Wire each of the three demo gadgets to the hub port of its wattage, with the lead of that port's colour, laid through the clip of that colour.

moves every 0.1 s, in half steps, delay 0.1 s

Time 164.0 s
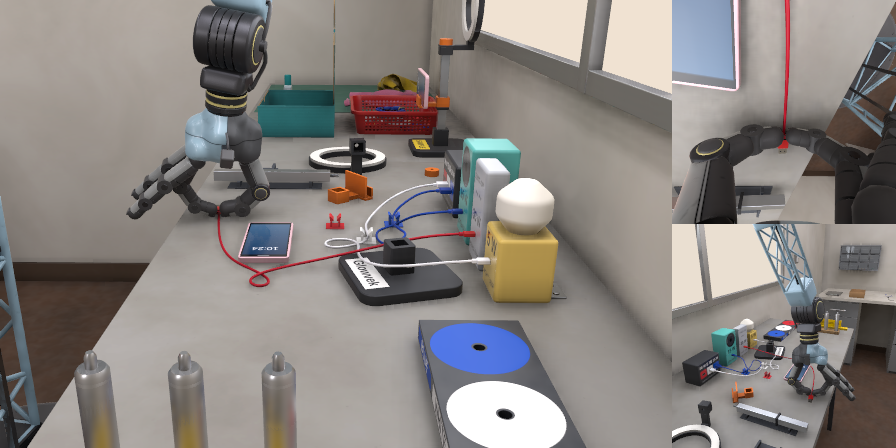C520 R452583499486598515402488484002t500487657i530625657m500512660r470625657e479411536

R497504501t500498501m500499499
Rt500499500i500498502m500497498r500498502
Rt500501499i500493506m500495496r500493506
Rt500501500i500493506
R499500502i500492506m500496498r500492506
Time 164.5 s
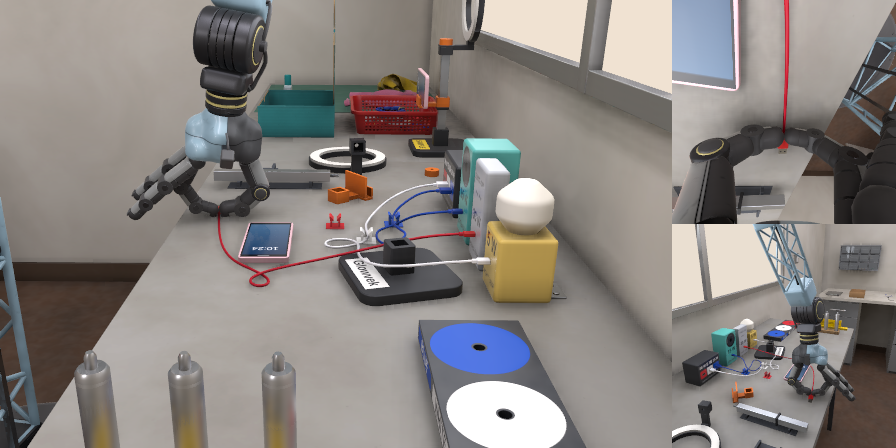C520 R452583499486598515402488484000t500488656i530623659m500510660r470623659e479411536

R497490501i500492506r500492506
R497476501i500492506r500492506
R500464500i500492505m500498500r500492505
R500462500i500494504m500499500r500495503
R500474500i500497502
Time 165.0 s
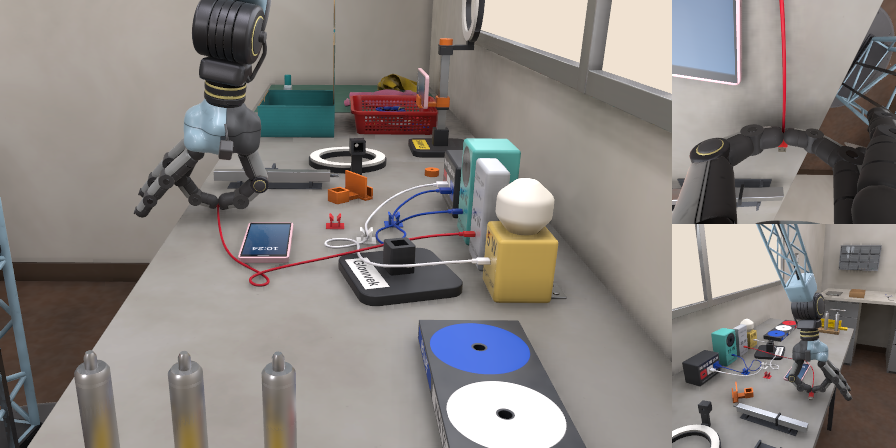C520 R452578499485598515402488484000t500487657i530611668m500509659r470611668e478406536

Ri500501500m500498499r500501500
Ri500502499r500501499
Rr500501499
R503498499i500501499r500501499
R514486497
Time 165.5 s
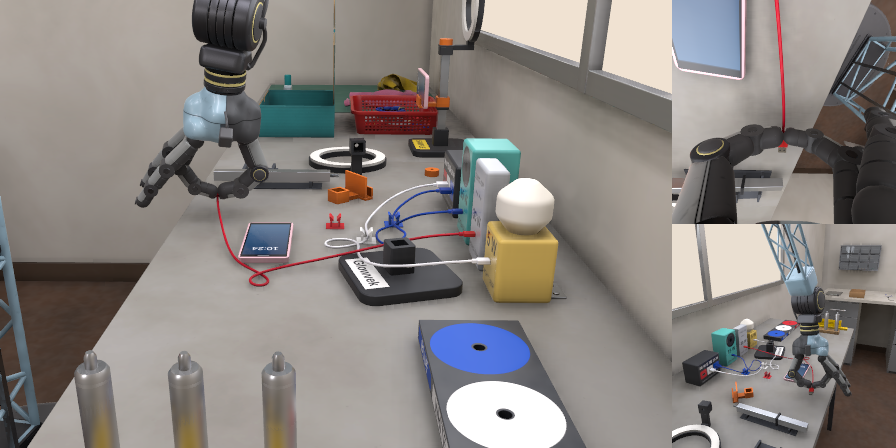C520 R452575499485598515402488484000t500487657i530609669m500509660r470609669e477402535

R531474498499502502500
R556468490500506504500e499452461
R578470484500508504500e501458455
R592480477500508506500e505478467
R596490472500508506500e508500481
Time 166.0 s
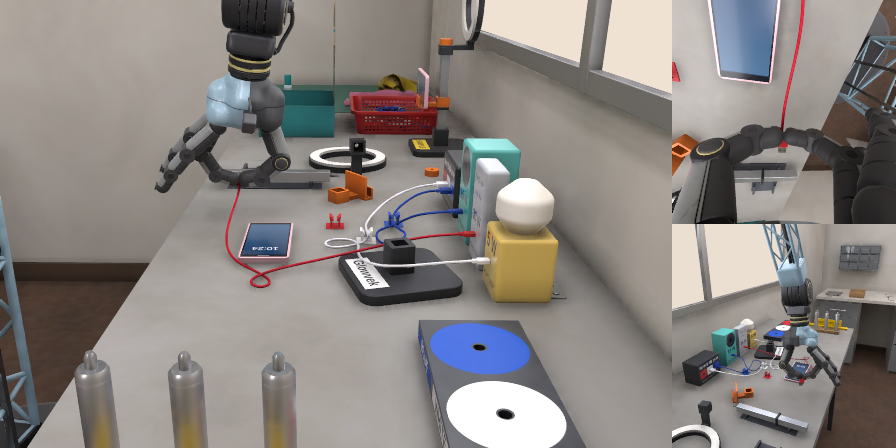C520 R463569497484597516402486488000t500487657i530610668m500509660r470610668e477393528

R595496470500506504500e510518496
R595500470500506504500
R594508471498508504500
R590514476498508504500
R569522496499506502500
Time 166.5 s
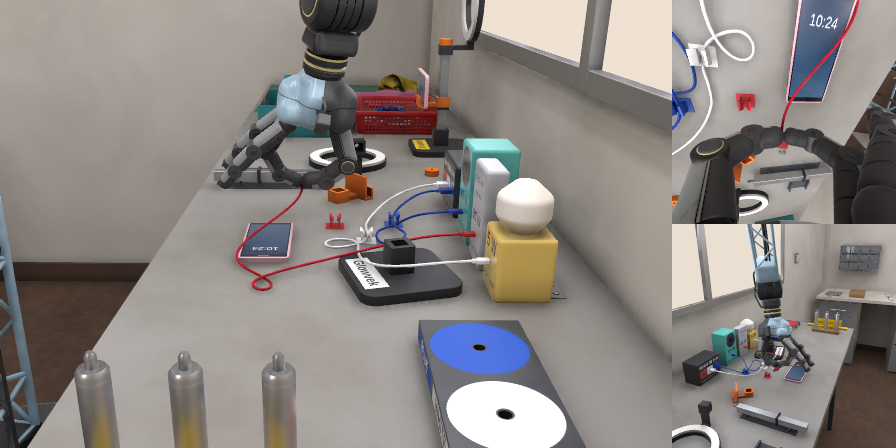C520 R488568490480597517402481494000t500487657i530610668m500509660r470610668e480398526

R544528518500504500500
R521528534500502500500
R507522535
R500514522
R499504508
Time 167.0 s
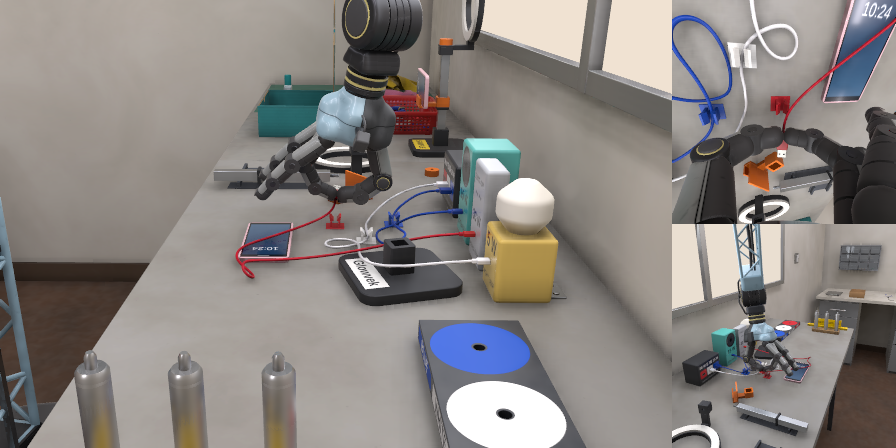C520 R499575494478596517402478497000t500487657i530610668m500509660r470610668e482407529

R500500500501500498500
hold
hold
R514492502499492502500
R529486503500484504500
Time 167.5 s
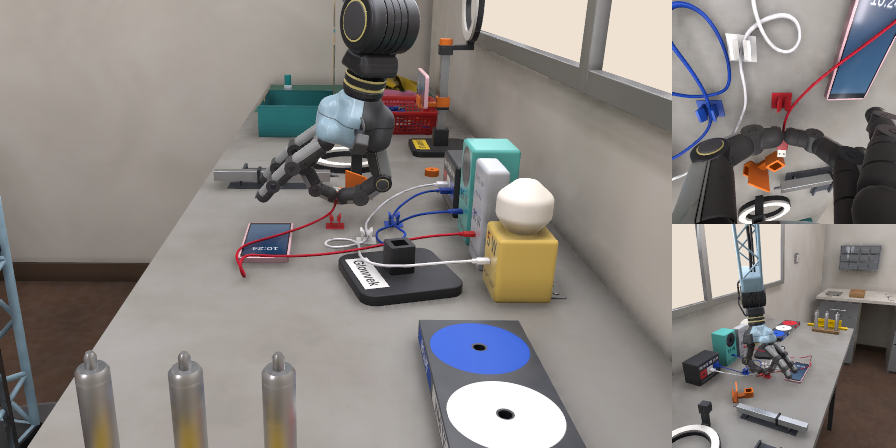C520 R499575495479596517402479497000t500487657i530610668m500509660r470610668e482407529

R521492502500484504500
R502504496499488502500
R481510492499492502500
R474512494
R482508497
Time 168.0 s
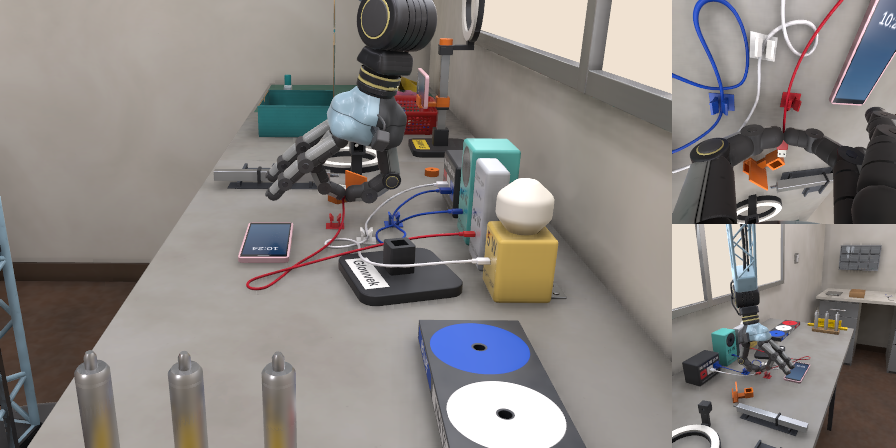C520 R501575494475596514404476486000t500487657i530610668m500509660r470610668e481409531

R492502499
hold
R500500500
hold
R501504498502508501500
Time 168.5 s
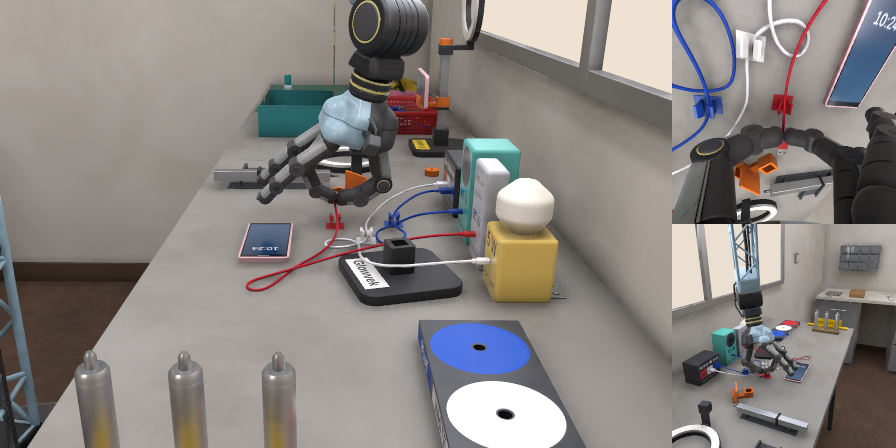C520 R499576494474596514404476486000t500487657i530610668m500509660r470610668e482409531

R501508498506516502500
R499512497509518504500
R502514496511516505500
R501514498513514505500
R501514498513510505500t500502499i500499500m500498500r500499500
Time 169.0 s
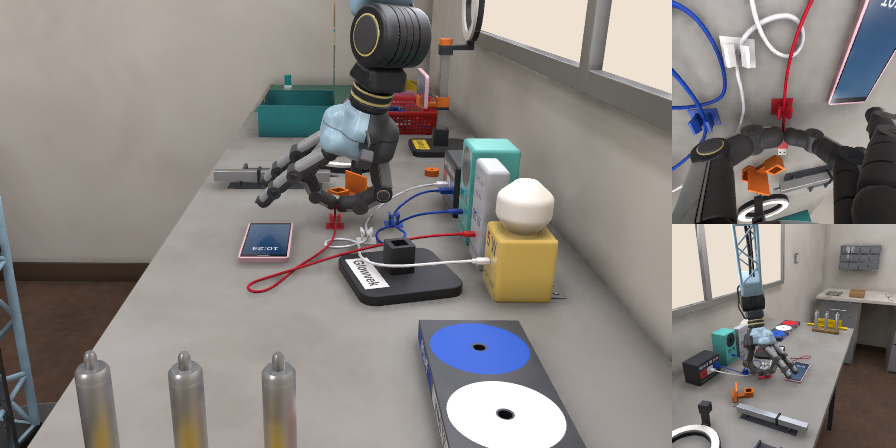C520 R499579494474594524404474497000t500487657i530610668m500509660r470610668e485412525

R501512498509508504500i500499501r500499501
R501508498507506503500i500499501r500499501
Rt500502499i500499501r500499501
R501502498
hold
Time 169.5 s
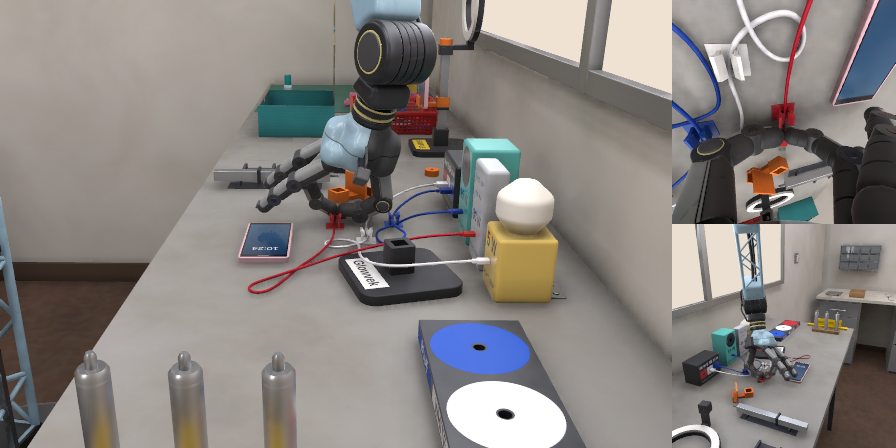C520 R499581494472591531404471500000t500488657i530609669m500510661r470609669e488415518

R500500500500502500500m500496498
hold
R501498503499502497500
R505496515495510496500
R512492529490520494500
